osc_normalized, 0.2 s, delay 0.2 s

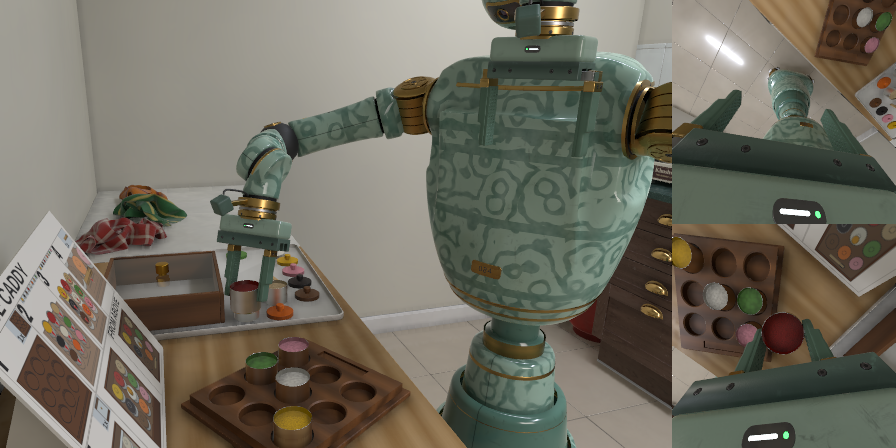R 526 -221 951, 30 13 -95, 41 -91 0, 49. L 358 152 1222, 0 -1 -100, 0 -100 1, 110. Base. Camera 988 446 1296, -68 -68 -27, -71 70 2

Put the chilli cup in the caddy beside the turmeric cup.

[0.156, 0.239, -0.018, 0.000, 0.000, 0.144, 0.29, 0.000, 0.000, 0.000, 0.000, 0.000, 0.000, -1.00, 0.000, 0.000, 0.000]
